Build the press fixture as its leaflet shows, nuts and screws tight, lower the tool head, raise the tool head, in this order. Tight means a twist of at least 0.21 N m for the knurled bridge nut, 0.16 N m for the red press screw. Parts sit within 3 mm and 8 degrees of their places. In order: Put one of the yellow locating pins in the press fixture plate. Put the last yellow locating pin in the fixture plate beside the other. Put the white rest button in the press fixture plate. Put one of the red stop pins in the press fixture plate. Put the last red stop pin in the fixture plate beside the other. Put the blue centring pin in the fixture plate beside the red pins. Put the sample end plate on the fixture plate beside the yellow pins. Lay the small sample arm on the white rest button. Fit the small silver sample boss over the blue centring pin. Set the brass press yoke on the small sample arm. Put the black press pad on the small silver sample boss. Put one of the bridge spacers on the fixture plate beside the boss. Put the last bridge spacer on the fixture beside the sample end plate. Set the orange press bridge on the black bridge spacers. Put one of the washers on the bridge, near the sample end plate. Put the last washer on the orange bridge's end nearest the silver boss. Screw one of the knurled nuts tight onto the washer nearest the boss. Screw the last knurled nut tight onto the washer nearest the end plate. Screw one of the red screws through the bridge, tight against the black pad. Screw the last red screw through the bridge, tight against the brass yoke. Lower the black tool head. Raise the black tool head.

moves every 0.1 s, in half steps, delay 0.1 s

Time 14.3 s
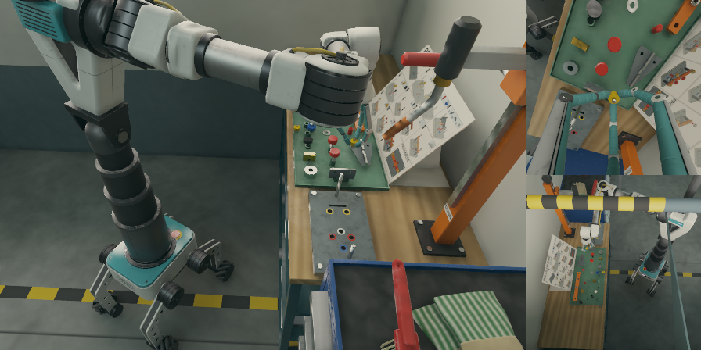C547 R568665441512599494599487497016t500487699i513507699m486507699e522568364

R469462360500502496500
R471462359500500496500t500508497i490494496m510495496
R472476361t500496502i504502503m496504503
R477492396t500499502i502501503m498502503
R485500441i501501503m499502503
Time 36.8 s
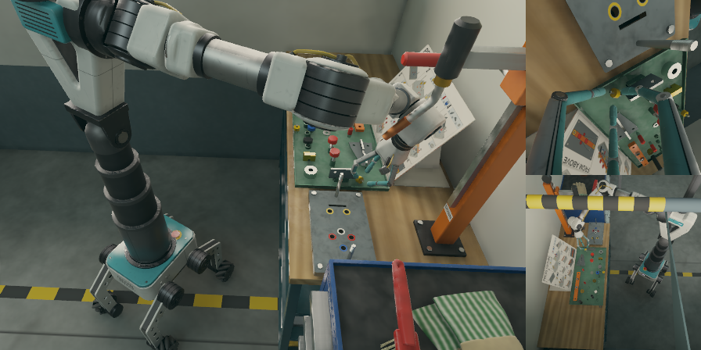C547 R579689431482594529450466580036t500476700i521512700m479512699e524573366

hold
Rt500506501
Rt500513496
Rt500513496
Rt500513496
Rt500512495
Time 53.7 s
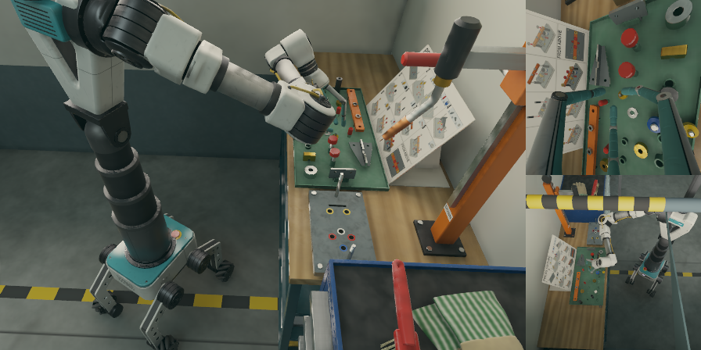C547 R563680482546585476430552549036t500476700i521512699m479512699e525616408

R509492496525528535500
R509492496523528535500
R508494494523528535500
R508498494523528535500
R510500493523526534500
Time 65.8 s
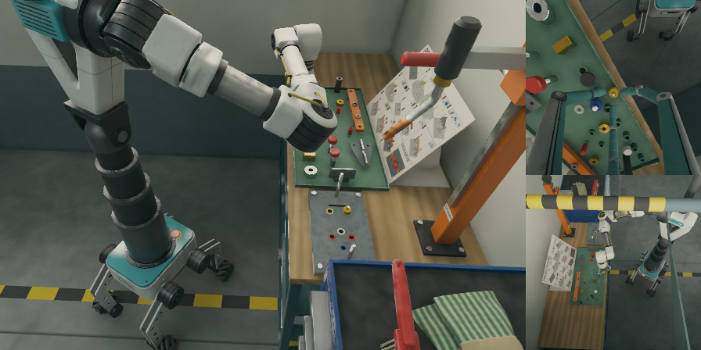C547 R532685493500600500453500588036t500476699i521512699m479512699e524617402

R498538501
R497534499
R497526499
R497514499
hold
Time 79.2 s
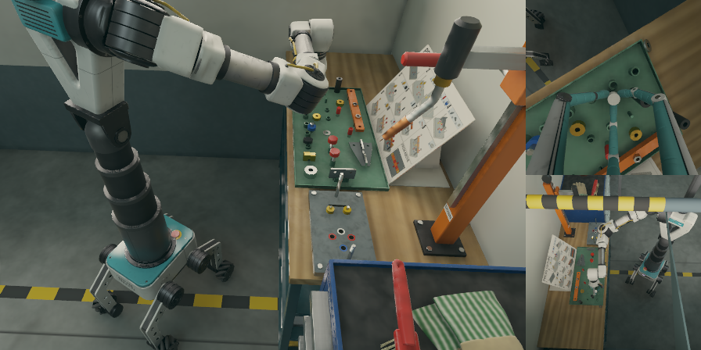C547 R547688539501598521588489545018t500485699i513508699m486508699e524613433

R492428418498522501500
R488454386498530501500
R487476369498536501500
R485492361496538502500
R484498359496538502500i479489492
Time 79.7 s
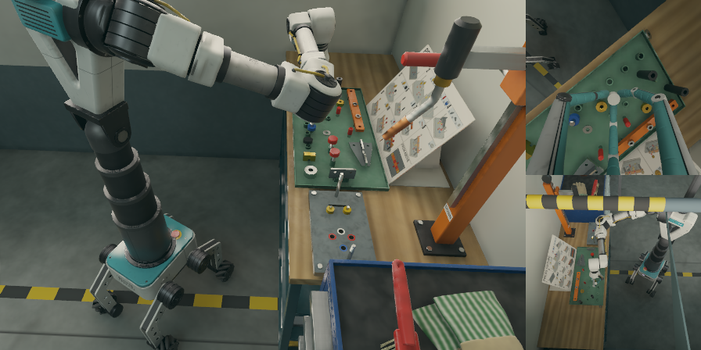C547 R546677520505598520595489528018t500485699i513508699m486508699e529608411

R484502359496538502500e505446371
R484502359498538501500
R484502359496538502500
R484502359496538502500
R485502361496538502500
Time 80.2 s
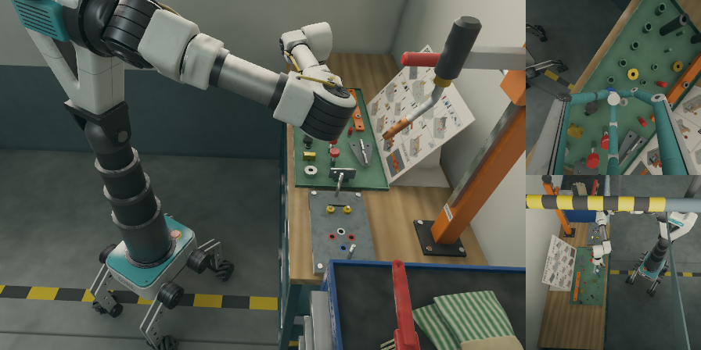C547 R543678490510598517599490502018t500485699i513508699m486508699e529595385

R487502360498538501500
R487502360498538501500
R487500360498538501500
R484502359496538502500
R484502359497538504500
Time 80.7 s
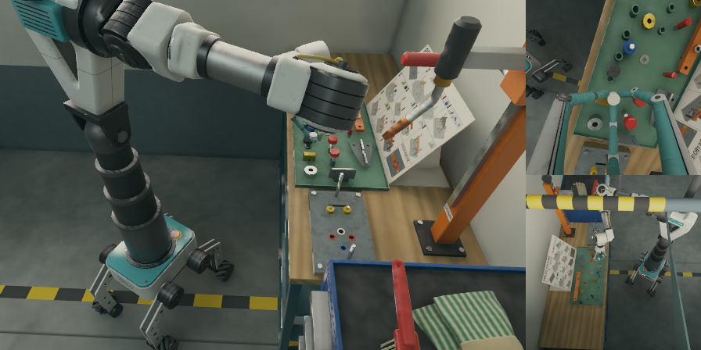C547 R541679461514598512596490475018t500485699i513508699m486508699e524569366

R484502359499538503500e454378451
R487500360498538501500e452388459
R487502360498538501500e449402462
R487502360498538501500
R487504360498538501500
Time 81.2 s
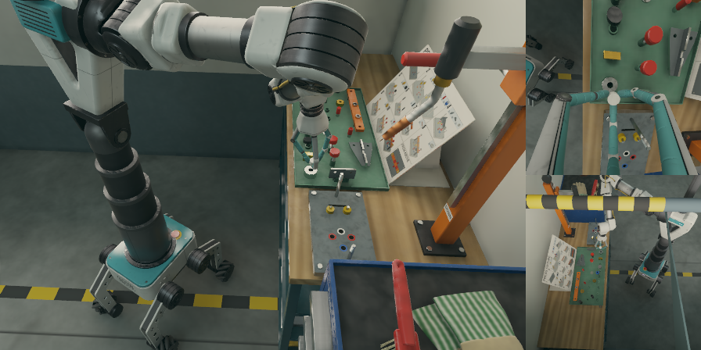C547 R539680432515599507586490450018t500485699i513508699m486508699e514546358

R489504359499538498500
R493506359499538498500
R497506359501540497500
R517506368501540497500
R548506382500542496500
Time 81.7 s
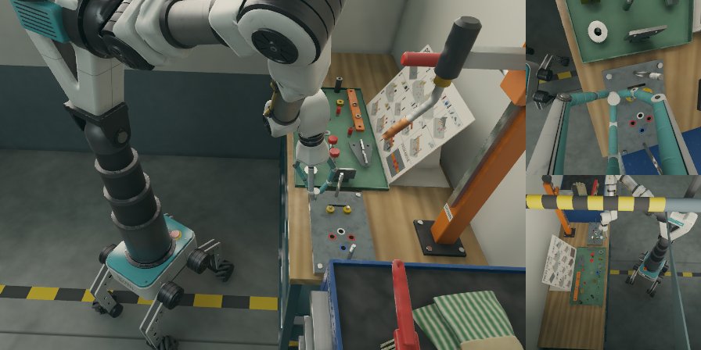C547 R538682403518598503569490428018t500485699i513508699m486508699e503535351

R573506406500540496500
R586504430500534496500
R576510455500526496500
R551518476501516497500
R526520490
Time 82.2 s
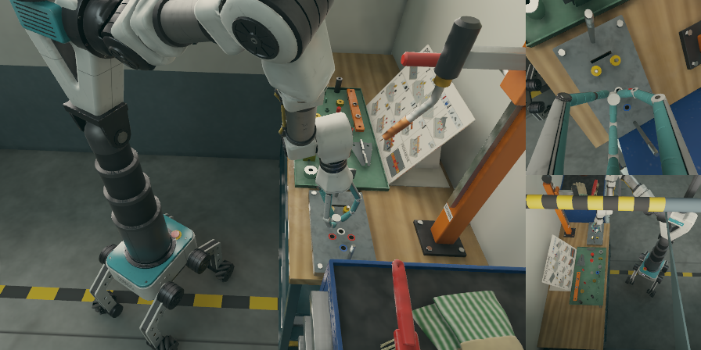C547 R553684386520598499549489413018t500485699i513508699m486508699e503536350

R509516496499504498500
hold
R499504498
hold
hold
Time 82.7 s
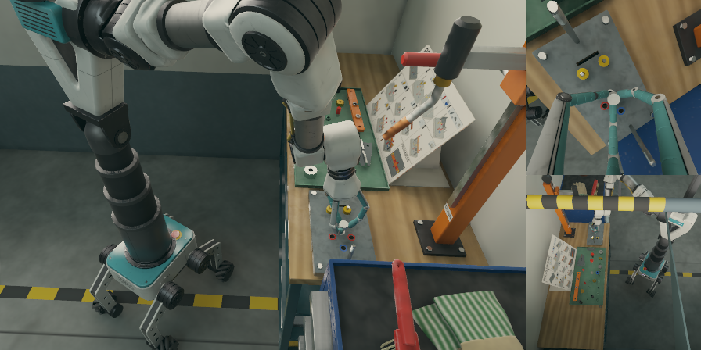C547 R555687385521598498546489412018t500485699i513508699m486508699e504538350

hold
hold
R497502504501500506500
R498508505501500511500
R498510505501500511500
R497510504
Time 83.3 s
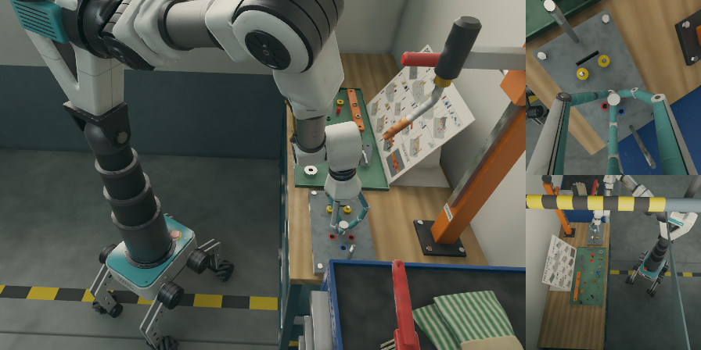C547 R555688385518598499547490412018t500485699i513508699m486508699e506538353

R496508502
R496506500
R498510501
R498512501
R498510501
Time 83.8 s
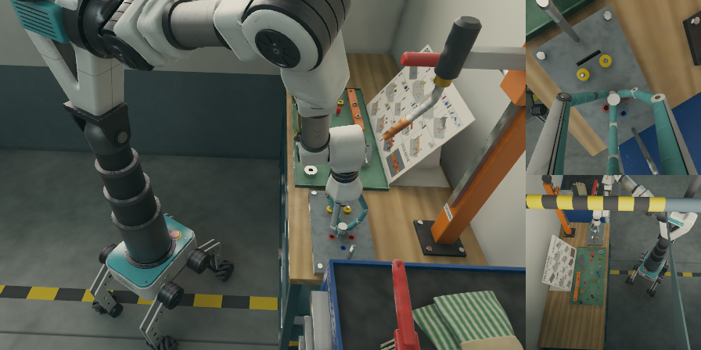C547 R555690385516599499547491412018t500485698i512508699m486508699e508540353

hold
hold
hold
hold
Rt500511496i485492494m516491494
R496498502t500504499i495497498m506497498
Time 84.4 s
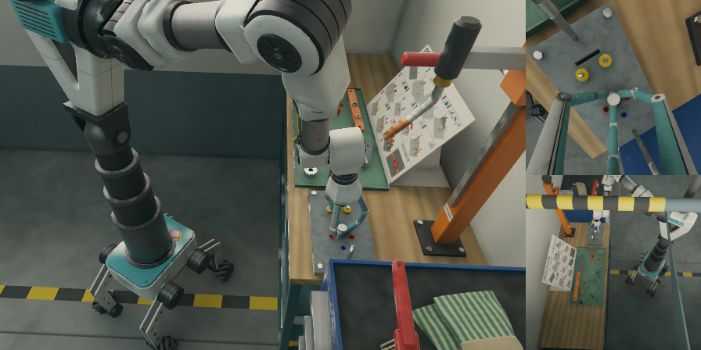C547 R555691385516599499547491412018t500485698i512508699m486508699e508540353

R496496502t500499500i501500500m499500500
R498492501t500499500i501501500m499500500
R498476501501500497500t500498500i501501500m498500500
R496456502t500498500i502501500m499501500
R496428500499500494500t500497500i503501500m498502500
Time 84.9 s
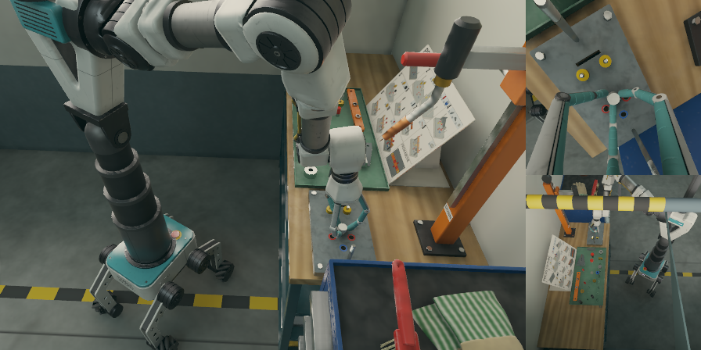C547 R555689385516599499547491412024t500482699i515509699m483509699e507538353

R494404501498500492500i504502500
R491384504500500491500t500498500m498501500e450408511
R484376517498496492500i502501500
R470404549495488494500t500499501
R458442589491480495500t500499501
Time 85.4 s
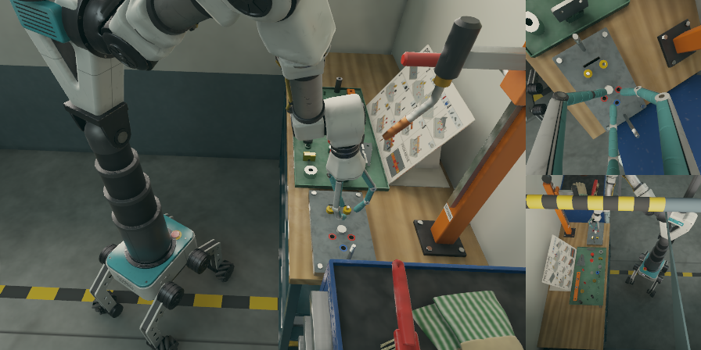C547 R554667388522598498548487413031t500479699i519511699m481511699e496521354

R465476618488474499500
R482492635487472502500
R496500641487472502500
R505502646487470502500
R511504645488470503500
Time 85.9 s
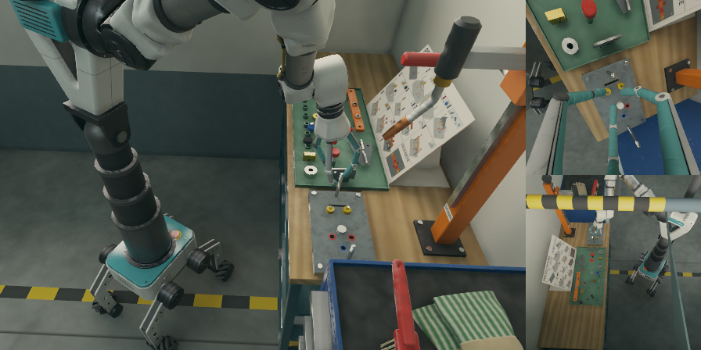C547 R550665414523597494564480426031t500478700i519511699m481511699e507527361

R515508643488470503500
R521512643489470505500
R524514639489472505500m500501500
R523512622491476504500
R519508601493480503500
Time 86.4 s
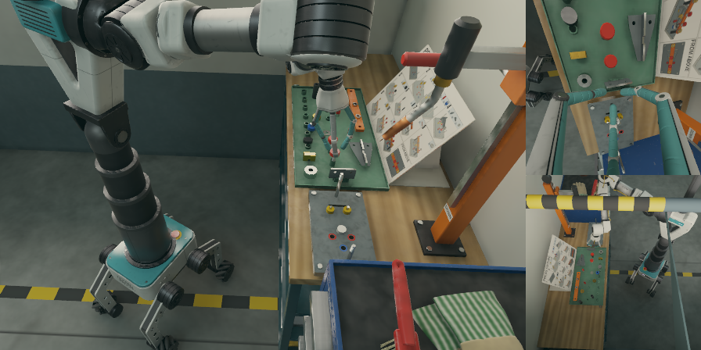C547 R555668443521597490579478442031t500478700i519511699m481511699e523557368

R517506583495484503500
R517508583493484503500
R518512598491480504500
R520514617489476505500e500682626
R522514631488472503500e503630651
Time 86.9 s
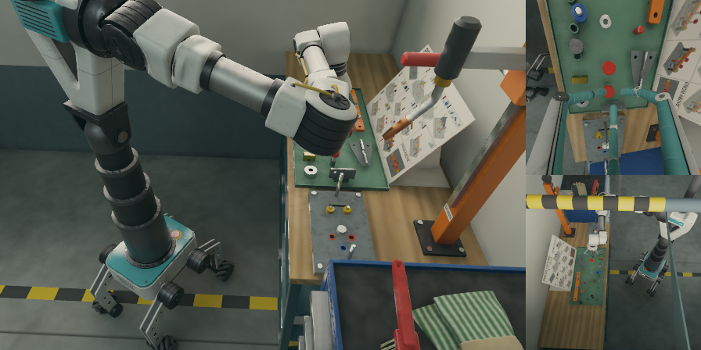C547 R560670462518598488586478454032t500478700i519511699m481512699e525602381

R524512639488470503500e504590662
R523514642488470503500e499564666
R526514643488470503500e495542666
R526514643488470503500e490522666
R527514640488470503500
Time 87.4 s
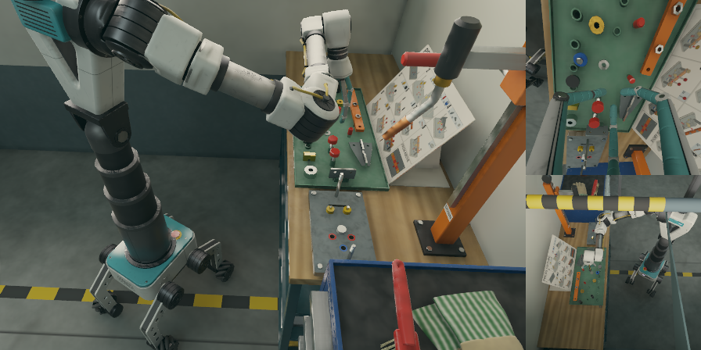C547 R566674490517597483595479475032t500478700i519511699m481512699e525616416

R527514640489470505500
R526516634491472504500
R524520619493474503500
R519526595494480501500
R512530558497486499500
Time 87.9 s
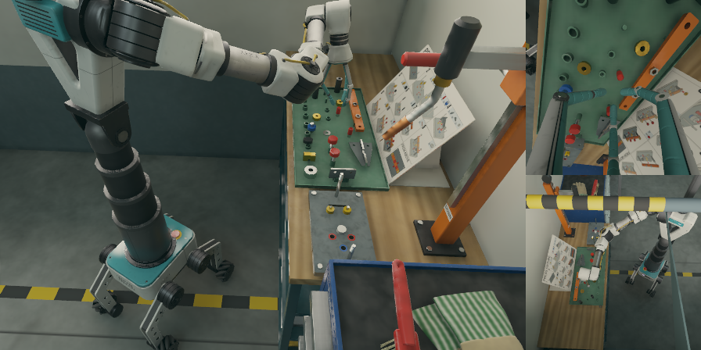C547 R571678517516596478598483495032t500478700i519511699m481512699e519612449

R507530528
R501522506
hold
hold
hold
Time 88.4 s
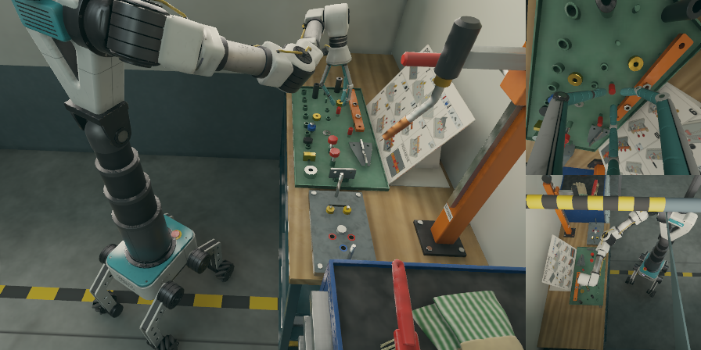C547 R572683521517596479598482499032t500478700i519511699m481512699e517613454

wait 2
R497496499
R497502499
R496516495
R495530494498500501500
R495536494
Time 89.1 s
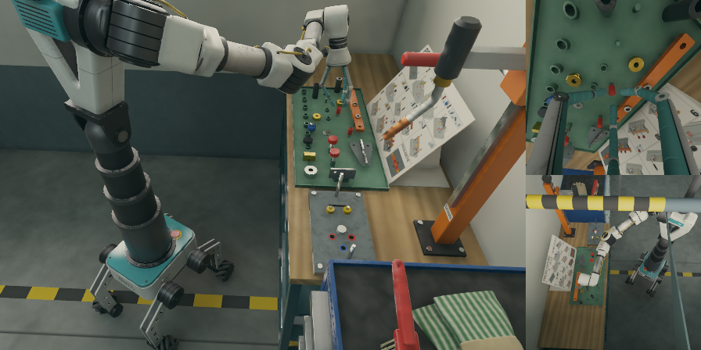C547 R572685520517596479598482499032t500478700i519511699m481512699e516614454

R496532497
R496520497
hold
hold
hold
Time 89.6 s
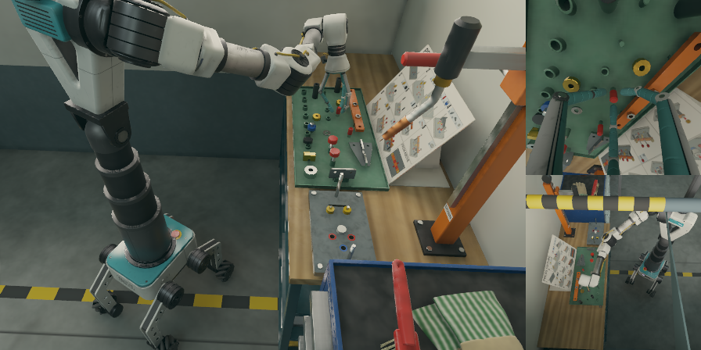C547 R572690520517596478598482499032t500478700i519511699m481512699e515615454

Rt500502500i499499500m501499500
Rt500506500i496497500m504497500
hold
Rt500506500i496498500m504497500
Rt500506500i496498500m504498500
Rt500506500i496498500m504498500
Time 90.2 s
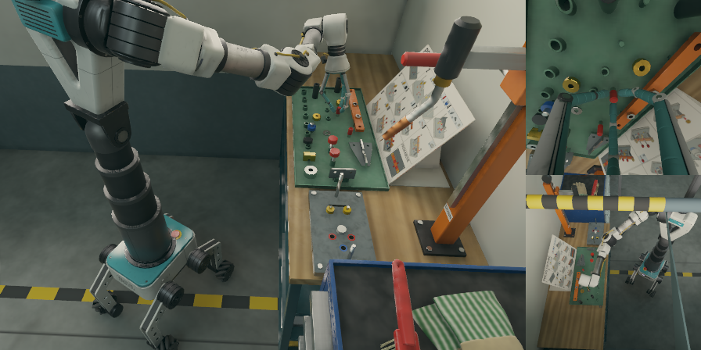C547 R572690520517596478598482499018t500486700i514508699m486508699e515615454

Rt500506500i496498500m504498500
Rt500501500i500499500m504497500
Rt500505498i494496498m507496498
Rt500511495i486491494m514492494
Rt500518492i478488490m520489490
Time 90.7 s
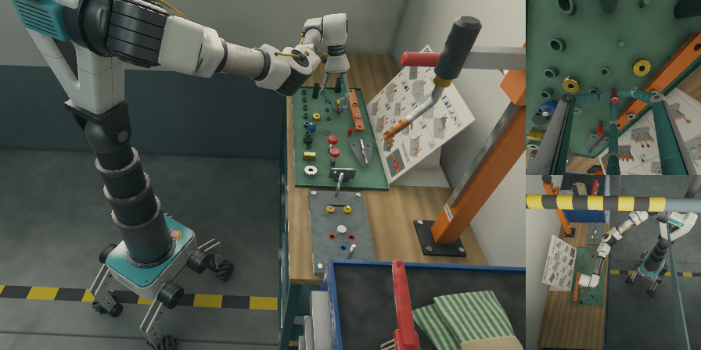C547 R572690520517596478598483499012t500490699i512507700m489507700e515615454

R497496499t500516493
R497494499t500515494
R497482499t500514495m519488491
R496464500
R495438489e520480482
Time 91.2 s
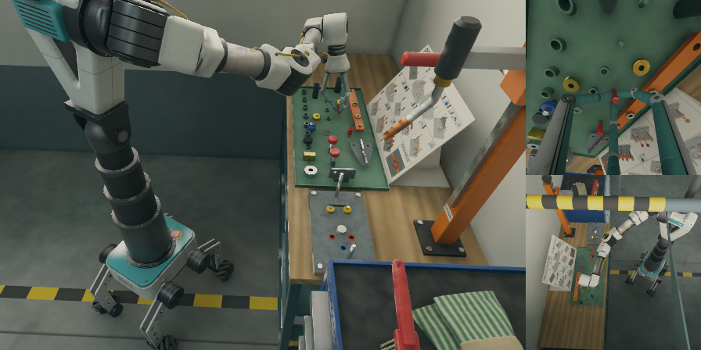C547 R572688520517596478598482499010t500492698i512507699m489506699e516615454

R495414476500498500500e529476464
R493410443499496498500e541484427
R490422409499494498500m520490492e544494393
R487446380499492498500
R486464363499490498500
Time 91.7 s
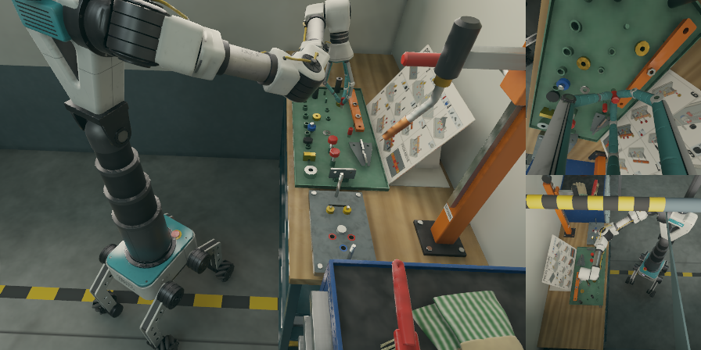C547 R571673508519596479598481502010t500492698i512507699m490507699e524612437

R485476357498490501500
R484482355498490501500
R485484357498490501500
R485484357497490499500e512448344
R487484356499490498500
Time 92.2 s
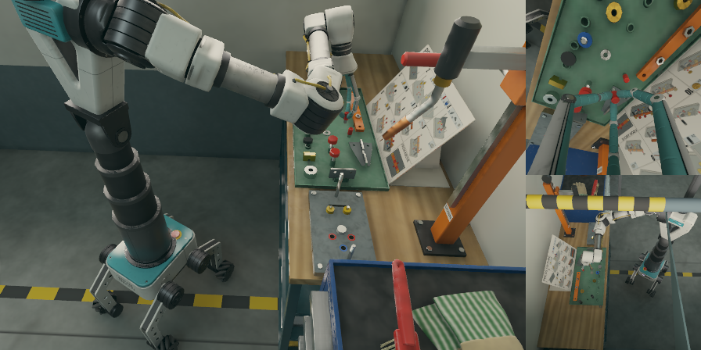C547 R569670478522596480597480509010t500492698i512507699m490507699e528609404

R486484354499490498500
R484484355497490499500
R483482357497490499500
R483482357498490501500
R483482357500490500500t500513495i478488490m520489491
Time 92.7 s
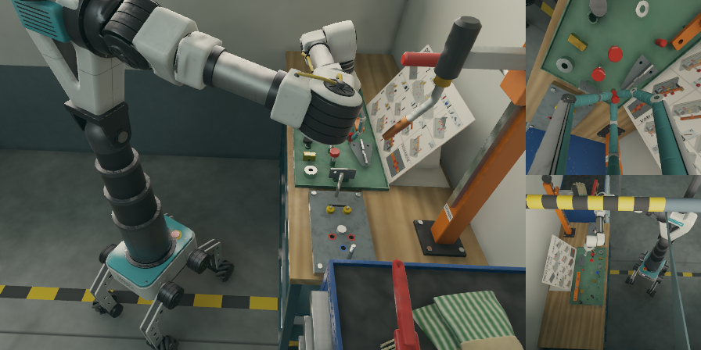C547 R567667448525595481596478517010t500492698i512507699m490507699e527583374

R483482357500490500500
R483482357500492500500e443304445
R485482357500492500500e434332454
R486482354500492500500e428356461
R485482352499490498500
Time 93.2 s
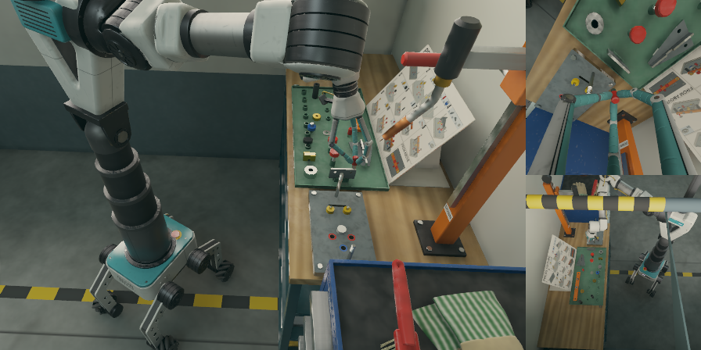C547 R564665419527595483594477524010t500491698i511507699m490507699e515543361

R485484352499490498500
R485488357499490498500
R485496357500490500500
R487524371499492503500
R491558392498492505500
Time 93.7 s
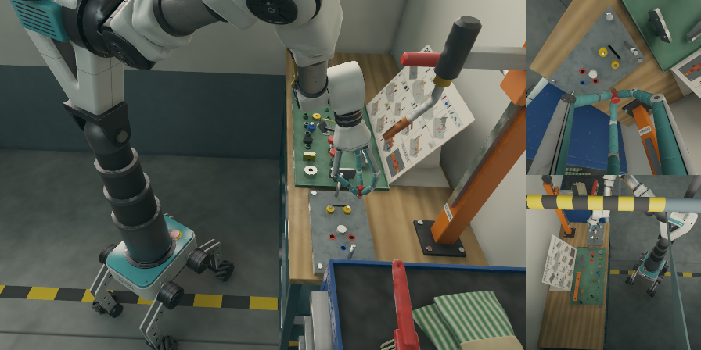C547 R562664390529594485592476530010t500491698i511507699m490507699e501525355

R493586426499494507500
R496598460500496509500
R499586483
R497566495499500507500
R497542499
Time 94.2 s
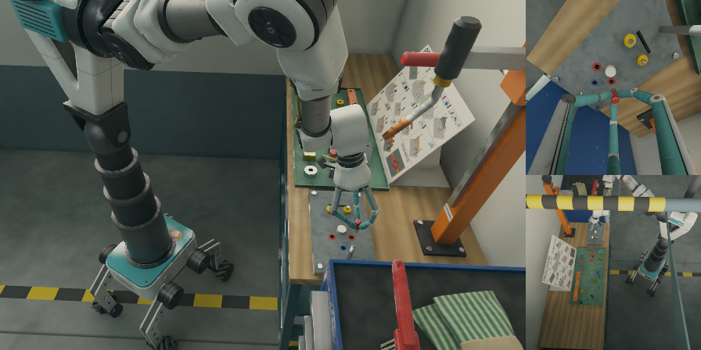C547 R562682380524596485593482533010t500491698i511507699m490507699e506535354

R496522502
R496510502500500500500
hold
hold
hold
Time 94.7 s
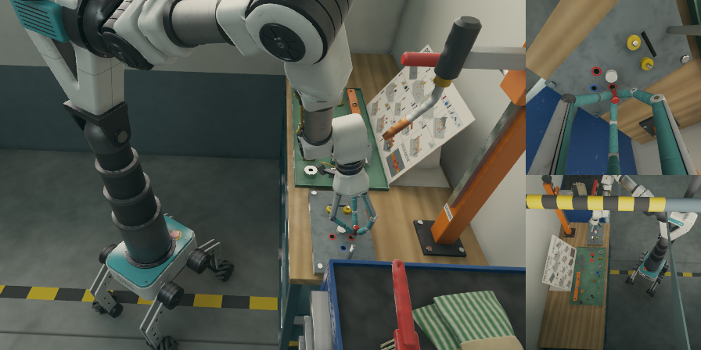C547 R561685380523596485593483533010t500491698i511507699m490507699e508537355

R492502497510500498500
R487504495518500496500
R486506493t501512496m521490491
R489506496510500498500
R494508501
R498508501
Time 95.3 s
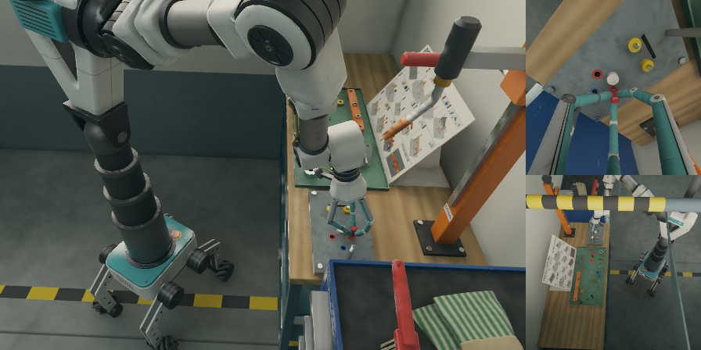C547 R560686380525597493592478531010t500491699i511507699m490507699e505538352

R497510499
R500512500
R498516501
R498516501
R498512501
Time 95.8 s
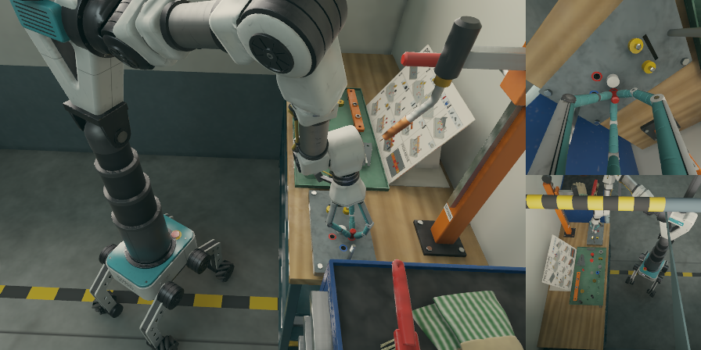C547 R560689380525597493593478531010t500491699i511507699m490507699e506541351

hold
hold
hold
R498500501t500506498i489494496m511495496
R496498502t500500501i500500501m500500501
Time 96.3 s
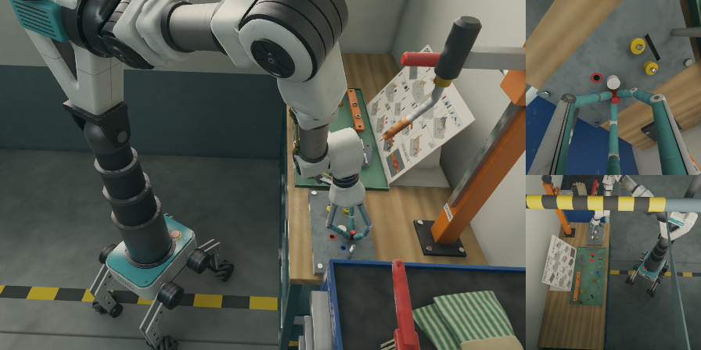C547 R560690380525597493592478531012t500491699i512507699m489507699e507541351

R496496502t500499500i501500500m499500500
R496492502t500498500i501501500m499501500
R498478501501500497500t500498499i501501499m499501499
R497460499t500497499i502501499m498501499
R496432500500500496500t500491500i506503500m494503500
R494406501499500494500
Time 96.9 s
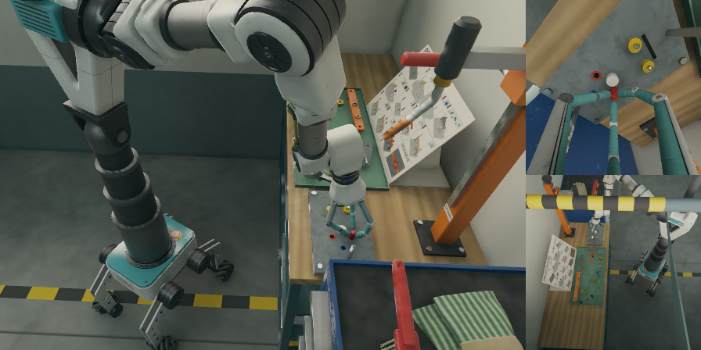C547 R560685380526596494592477531021t500485698i515509699m485509699e504537351

R495384509498500492500t500494501i503501501
R499376521498498492500m499500500
R505394553498496496500e479426539
R511422588496492500500t500499500e510452553
R516462618494490505500e546492560
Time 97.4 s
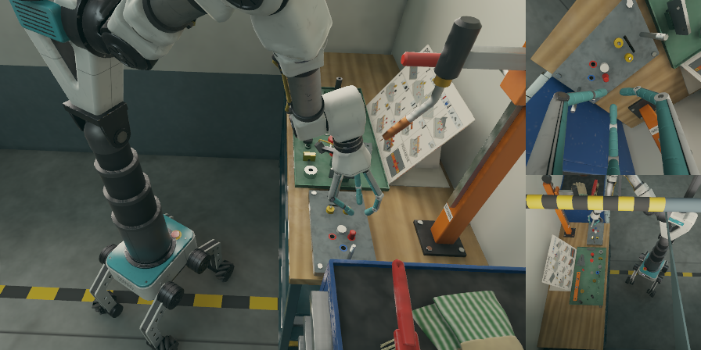C547 R561663387531595493591473533029t500479699i518510700m482511699e497520355

R521494632493488508500
R520514636494488510500
R520522636494488510500
R519522637494488510500
R520522639494488510500
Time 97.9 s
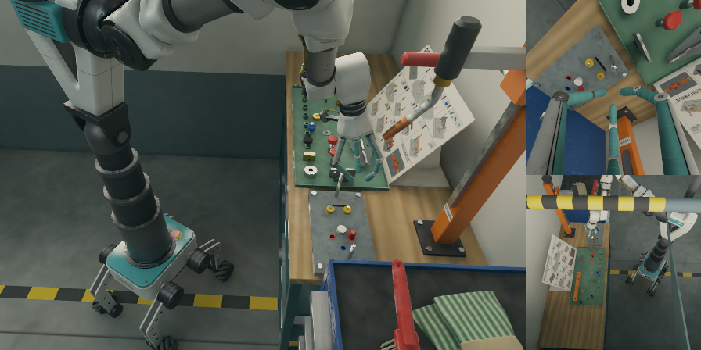C547 R566665414525596490589481542030t500478699i518510700m482511699e512529366

R520522641494488510500
R520520636495490509500
R516518618494490507500
R512512596496492506500
R512510576497494504500e516722506
